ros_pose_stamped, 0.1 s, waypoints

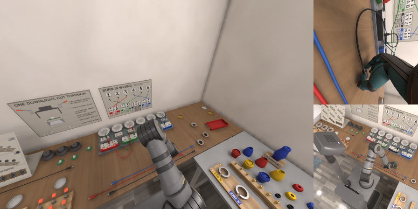R 421 -190 0, 7 -54 -84, 99 13 0, 11, tips 14 23 90, 14 57 91, 5 37 62. Base. Camera 19 122 757, 75 -34 -57, -42 -91 0
pose: {position: {x: 0.4214, y: -0.1901, z: 0.0003}, orientation: {x: 0.634, y: 0.720, z: -0.188, w: 0.212}}
gripper: {position: 0.0107}
thumb: {thumb_x: 0.0139, thumb_y: 0.0234, thumb_z: 0.0903}
index: {index_x: 0.0143, index_y: 0.0566, index_z: 0.0910}
middle: {middle_x: 0.0048, middle_y: 0.0368, middle_z: 0.0623}
base: {forward: 0.0000, left: 0.0000, turn_left: 0.000}

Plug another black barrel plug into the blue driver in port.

pose: {position: {x: 0.4214, y: -0.1900, z: -0.0016}, orientation: {x: 0.633, y: 0.720, z: -0.189, w: 0.211}}
gripper: {position: 0.0000}
thumb: {thumb_x: 0.0149, thumb_y: 0.0315, thumb_z: 0.0867}
index: {index_x: 0.0154, index_y: 0.0484, index_z: 0.0875}
middle: {middle_x: 0.0058, middle_y: 0.0368, middle_z: 0.0593}
base: {forward: 0.0002, left: -0.0007, turn_left: 0.000}
